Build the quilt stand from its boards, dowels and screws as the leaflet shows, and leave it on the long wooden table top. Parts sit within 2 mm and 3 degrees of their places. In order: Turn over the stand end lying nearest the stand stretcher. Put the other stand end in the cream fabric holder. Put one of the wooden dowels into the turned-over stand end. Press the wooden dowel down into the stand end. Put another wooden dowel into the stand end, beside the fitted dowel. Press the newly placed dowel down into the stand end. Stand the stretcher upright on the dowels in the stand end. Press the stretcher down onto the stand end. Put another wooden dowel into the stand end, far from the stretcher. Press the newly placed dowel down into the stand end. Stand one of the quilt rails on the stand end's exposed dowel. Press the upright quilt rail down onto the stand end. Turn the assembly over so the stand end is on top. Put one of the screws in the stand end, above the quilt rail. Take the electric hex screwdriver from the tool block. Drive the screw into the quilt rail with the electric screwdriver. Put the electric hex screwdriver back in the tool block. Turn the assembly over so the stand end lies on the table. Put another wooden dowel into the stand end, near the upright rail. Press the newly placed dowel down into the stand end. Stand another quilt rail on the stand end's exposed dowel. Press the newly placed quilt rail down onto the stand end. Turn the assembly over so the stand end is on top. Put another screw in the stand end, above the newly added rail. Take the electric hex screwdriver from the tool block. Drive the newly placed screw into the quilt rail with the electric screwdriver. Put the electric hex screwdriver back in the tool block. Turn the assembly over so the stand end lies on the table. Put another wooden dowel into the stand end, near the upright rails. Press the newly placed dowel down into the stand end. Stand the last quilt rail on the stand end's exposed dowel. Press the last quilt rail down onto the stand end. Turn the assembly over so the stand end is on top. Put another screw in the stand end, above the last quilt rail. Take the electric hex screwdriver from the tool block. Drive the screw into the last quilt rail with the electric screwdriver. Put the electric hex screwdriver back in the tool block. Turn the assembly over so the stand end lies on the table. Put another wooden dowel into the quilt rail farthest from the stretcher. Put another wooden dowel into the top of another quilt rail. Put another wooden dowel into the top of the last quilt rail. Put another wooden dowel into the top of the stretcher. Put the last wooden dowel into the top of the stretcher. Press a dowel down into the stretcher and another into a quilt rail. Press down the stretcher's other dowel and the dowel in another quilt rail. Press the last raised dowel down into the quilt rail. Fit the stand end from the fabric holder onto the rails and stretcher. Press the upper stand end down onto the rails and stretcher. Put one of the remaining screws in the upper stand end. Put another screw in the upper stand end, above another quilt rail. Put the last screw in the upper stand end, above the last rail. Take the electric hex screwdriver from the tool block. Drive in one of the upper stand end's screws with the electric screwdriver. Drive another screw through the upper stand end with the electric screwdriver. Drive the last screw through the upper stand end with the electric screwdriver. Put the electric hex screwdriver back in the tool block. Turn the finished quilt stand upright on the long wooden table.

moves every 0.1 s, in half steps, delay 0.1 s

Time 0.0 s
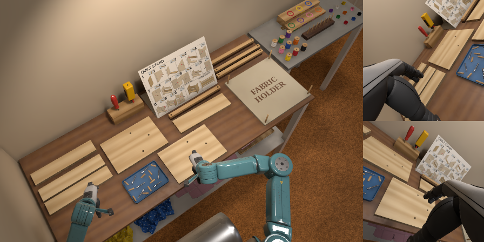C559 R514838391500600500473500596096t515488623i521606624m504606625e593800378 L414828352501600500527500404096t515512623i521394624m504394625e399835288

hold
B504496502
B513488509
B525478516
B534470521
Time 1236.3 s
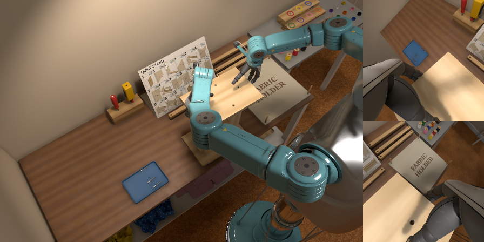C559 R565788474454585473570553547096t515488623i521605624m504606625e639714469 L520788444543584532572446544096t515512623i521392623m504393625e520710370

hold
Lm501534500
Rm500481501
Ri499485503
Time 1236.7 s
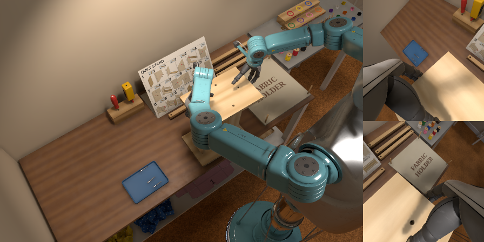C559 R565788474454585473570553547096t515488623i522605624m504606625e639714469 L520788444543584532572446544096t515512623i522392623m504392625e520710370

hold
Lm500535500
hold
hold
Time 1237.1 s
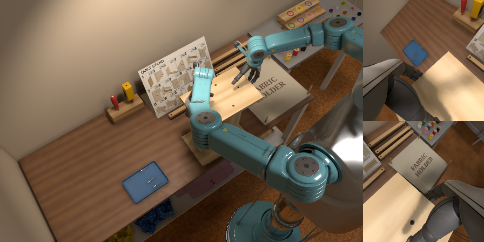C559 R565788474454585473570553547096t515488623i521605624m504606625e639714469 L520788444543584532572446544096t515512623i522392623m504393625e520710370

Lm501535499
hold
Rm499481502 Li500499498
Lm500535499
Li499500499
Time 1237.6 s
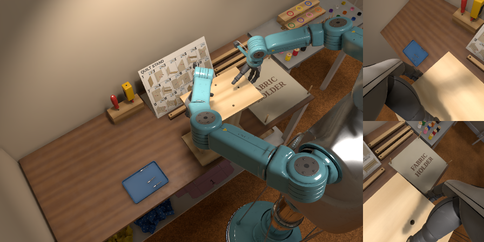C559 R565788474454585473570553547096t515488623i521605624m504606625e639714469 L520788444543584532572446544096t515512623i522391623m505393625e520710370

Li499501500
Li500503502
R479496482m501481502 Li500505503
hold
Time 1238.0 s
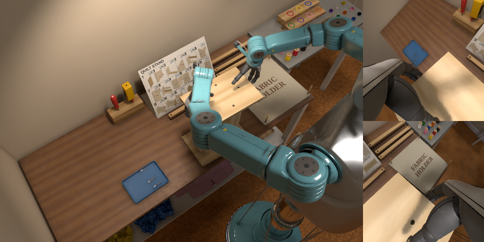C559 R565788474454585473570553547096t515488623i521606624m503607625e639714469 L521788444543584532572446544096t515512623i521392623m504393625e520710370

Li500506503
Li500503501m501535499
R480496480 L527498514i500504501
R480500480497498510500m500480502 L527500514507500493500
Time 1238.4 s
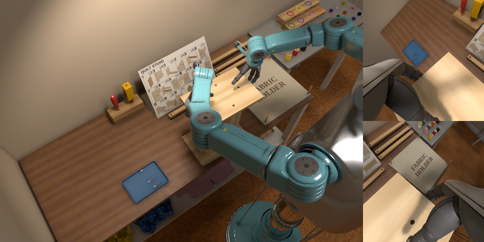C559 R565788474454585473570553547096t515488623i521606624m504607625e639714469 L520788444543584532572446544096t515512623i521394624m504394625e520710370

R479502482 L527504514509502493500
R479500482497498510500m500480501 L527504514
R479500482 L527504514
L527502514i500502501
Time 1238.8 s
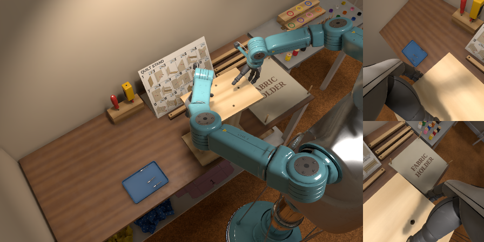C559 R566790474454585474570553548096t515488623i521606624m504607625e639715469 L520789444543584533572446544096t515512623i521395624m504395625e520711370

R477500482 L527502514m500533499
L527502514
R477498482m500480502 Lm500532499
hold
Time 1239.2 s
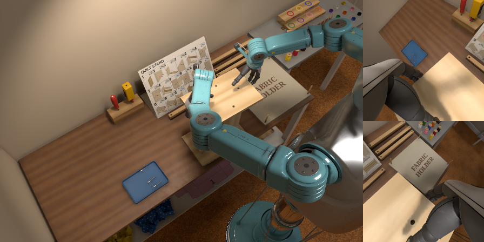C559 R566790474453585474570553548096t515488623i521606624m504607625e639715469 L520790444543584533572446544096t515512623i521394624m504395625e520711370

hold
hold
Ri500484504
Lm501531499
Li500503501
Rm501480502
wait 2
Rm500479502 Li500504502m500531500
hold
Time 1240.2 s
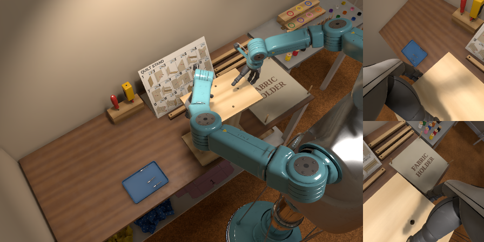C559 R565791474453585474570553548096t515488623i522606624m505607625e639715469 L520790444543584533572446544096t515512623i521393624m504394625e520711370

hold
Li500504502
Ri499484504
hold
Li499505502
Lm501530500
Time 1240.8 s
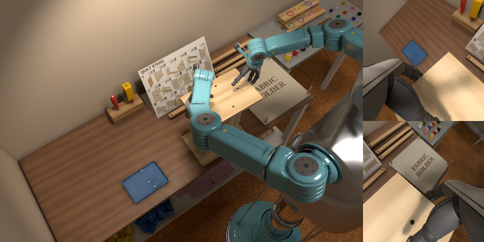C559 R565791474453585474570553548096t515488623i521606624m504606625e639715469 L520790444543584533572446544096t515512623i521393624m504394625e520711370

hold
Li500506502
Rm499479502 Lm500530500
hold
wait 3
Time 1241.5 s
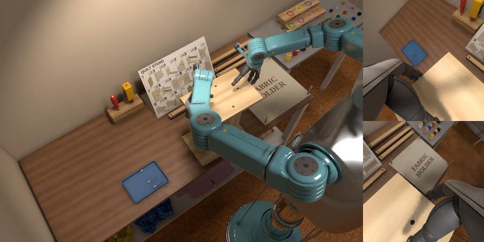C559 R565791474453585474570553548096t515488623i521606624m504606625e639715469 L520790444543584533572446544096t515512623i521394624m504394625e520711370

Rm500479502 Li500507502
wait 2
Lm501529500
hold
Rm501480501
Li499507502
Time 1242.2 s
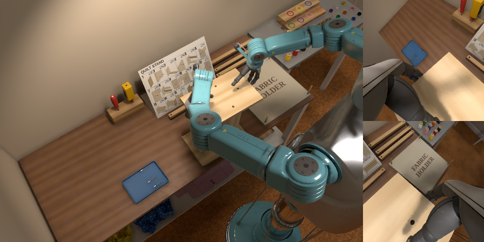C559 R565791474453585474570553548096t515488623i521606624m504606625e639715469 L520790444543584533572446544096t515512623i521394624m505394625e520711370

Li499508502
R479496482 L527498516
R479498482 L527500516i499509503m500529501
R479500482 L527502514i499508502
L527504514i500509502
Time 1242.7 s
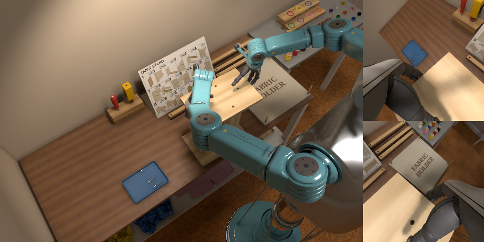C559 R566791474453585474570553548096t515488623i521605624m504606625e639715469 L520790444543584533572446544096t515512623i521394624m504394625e520712370

R477502482i499485503 L529506517i500508502m500528501
R477504482 L529506517
R479504482i499485503m500481502 Lm500526500
Li500505501m500525500
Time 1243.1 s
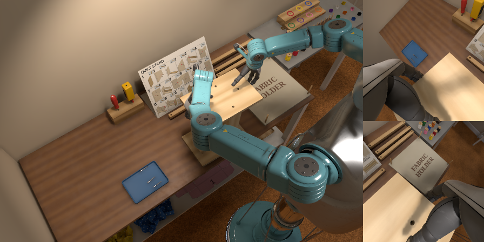C559 R566791474454585475570553548096t515488623i521604624m504605625e639716469 L520791444542584533572446544096t515512623i521396625m504396626e521712370

Rm500482502
Li500504501
Rm501483502 Lm500523500
Lm500523501
Li500503501
Rm500484502 Lm500522501
Li500503501
Ri500486503 Li500503501m501522501
Lm501521501
Li500503501
Rm501485502
hold
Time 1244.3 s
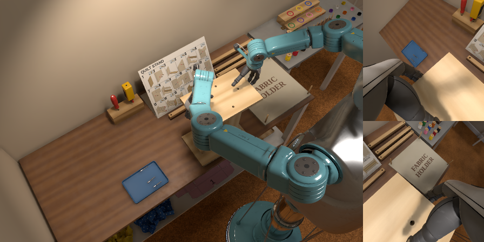C559 R566791474454585475570553548096t515488623i521605624m505605625e639716469 L520791444543584533572446544096t515512623i521394624m504394625e521712370

hold
R481502484 L525504514i500504501
R489502491m500485503 L515504507m500521501
R498502498 L504504500m500521502
R506500503i499486503m500487502 L496502498505500492500
R508500505m500490501 L492500495m500517501
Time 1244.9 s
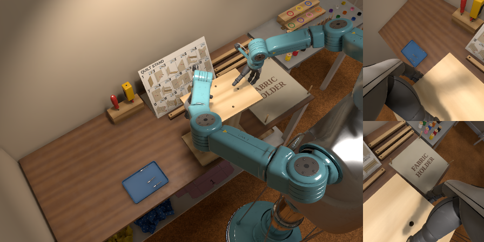C559 R567791474453584474569554548096t515488623i521600625m504601627e641716470 L519791443544583534571445543096t515512623i521399626m504399626e519712369

R508500505m500493501 L492498495i501497499m500513500
R508498505 L492498495i501494498m500510500
Ri500495501m500497500 L496498496i500493498
Rm500499500 Li500494498m500505500
